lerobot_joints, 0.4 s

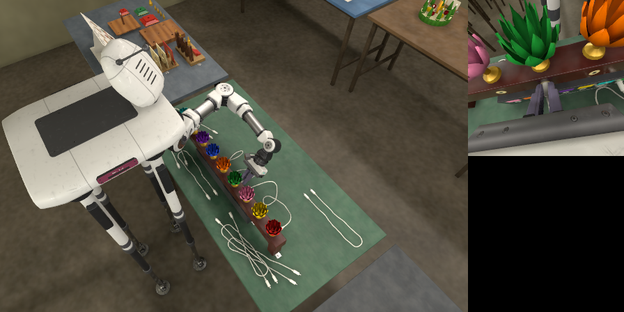R joints -23 85 99 116 53 85 93, 441 -245 933, -70 2 -71, 3 100 0, 11. Torso joints 689. Base. Camera -20 -858 2248, 32 47 -82, 81 -58 -2
{"j1.pos": -23.2, "j2.pos": 85.4, "j3.pos": 98.9, "j4.pos": 115.8, "j5.pos": 53.3, "j6.pos": 84.7, "j7.pos": 93.3, "grip.pos": 10, "t1.pos": 689.1, "forward.pos": 0.0, "left.pos": 0.0, "turn_left.pos": 0.0}

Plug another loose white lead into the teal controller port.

{"j1.pos": -23.2, "j2.pos": 85.5, "j3.pos": 98.8, "j4.pos": 115.6, "j5.pos": 53.1, "j6.pos": 84.8, "j7.pos": 93.3, "grip.pos": 26, "t1.pos": 689.1, "forward.pos": 0.1, "left.pos": 0.0, "turn_left.pos": 0.0}
